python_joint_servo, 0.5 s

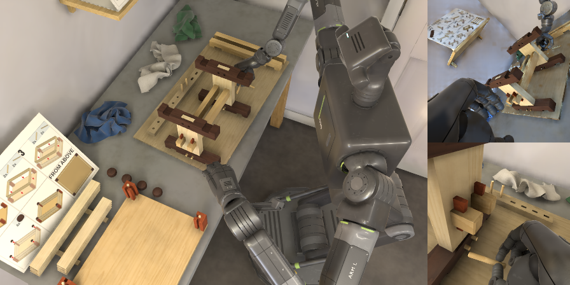R joints -4 115 -54 128 135 24 -1, 300 -415 52, 17 38 -91, 92 -39 1, 0, tips 18 36 106, 19 53 108, 7 43 67, -10 42 60, -22 40 55. L joints 43 58 -25 125 101 -60 -29, 387 135 262, 24 -37 -90, -18 89 -42, 41, tips 15 -19 125, 21 -74 126, 5 -75 126, -13 -75 121, -27 -77 110. Torso joints 292. Base. Camera 383 638 1223, 2 -55 -83, -100 1 -3
right.servo_j([-0.062, 2.010, -0.945, 2.233, 2.362, 0.419, -0.019])
right.gripper.move(0.000)
right.move_thumb(0.018, 0.036, 0.106)
right.move_index(0.019, 0.053, 0.108)
right.move_middle(0.007, 0.043, 0.067)
right.move_ring(-0.010, 0.042, 0.060)
right.move_little(-0.022, 0.040, 0.055)
left.servo_j([0.756, 1.017, -0.430, 2.190, 1.761, -1.055, -0.502])
left.gripper.move(0.041)
left.move_thumb(0.015, -0.019, 0.125)
left.move_index(0.021, -0.074, 0.126)
left.move_middle(0.005, -0.075, 0.126)
left.move_ring(-0.013, -0.075, 0.121)
left.move_little(-0.027, -0.077, 0.110)
torso.move(0.292)
base.move(0.000, 0.000, 0.000)

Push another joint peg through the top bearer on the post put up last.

right.servo_j([0.294, 2.373, -1.136, 2.344, 2.196, 0.194, 0.344])
right.move_thumb(0.018, 0.039, 0.105)
right.move_index(0.020, 0.049, 0.106)
right.move_middle(0.007, 0.044, 0.067)
right.move_ring(-0.010, 0.042, 0.059)
right.move_little(-0.021, 0.040, 0.054)
left.gripper.move(0.040)
left.move_index(0.021, -0.075, 0.126)
left.move_little(-0.028, -0.076, 0.110)
base.move(0.000, 0.000, 0.001)
